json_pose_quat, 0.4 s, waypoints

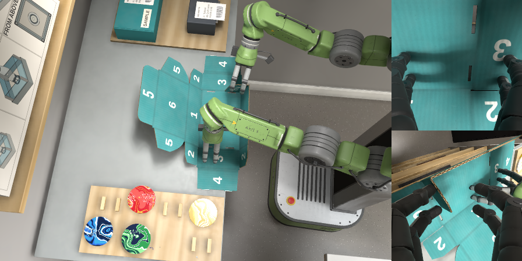R 511 -113 91, 10 60 -79, 12 78 61, 54, tips 18 -37 147, 18 33 147, -18 33 147, -18 -32 147. L 580 77 14, 1 0 -100, -5 100 0, 126, tips 18 75 146, 18 -74 146, -18 -74 146, -18 75 146. Base. Camera 572 504 1287, 5 -34 -94, -99 -14 0
{"right": {"position": [0.511, -0.113, 0.091], "rotation": [0.028, 0.071, 0.944, 0.321], "gripper": 0.054, "thumb": [0.018, -0.037, 0.147], "index": [0.018, 0.033, 0.147], "middle": [-0.018, 0.033, 0.147], "ring": [-0.018, -0.032, 0.147]}, "left": {"position": [0.580, 0.077, 0.014], "rotation": [0.003, -0.025, 1.000, -0.001], "gripper": 0.126, "thumb": [0.018, 0.075, 0.146], "index": [0.018, -0.074, 0.146], "middle": [-0.018, -0.074, 0.146], "ring": [-0.018, 0.075, 0.146]}, "base": [0.000, 0.000, 0.000]}

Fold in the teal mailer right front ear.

{"right": {"position": [0.499, -0.096, 0.093], "rotation": [-0.039, -0.098, 0.923, 0.370], "gripper": 0.045, "thumb": [0.018, -0.028, 0.146], "middle": [-0.018, 0.032, 0.146], "ring": [-0.018, -0.033, 0.147]}, "left": {"position": [0.577, 0.077, 0.000], "rotation": [0.001, -0.021, 1.000, -0.001], "gripper": 0.118, "thumb": [0.017, 0.067, 0.149], "index": [0.018, -0.069, 0.148], "middle": [-0.018, -0.069, 0.148], "ring": [-0.018, 0.070, 0.148]}}
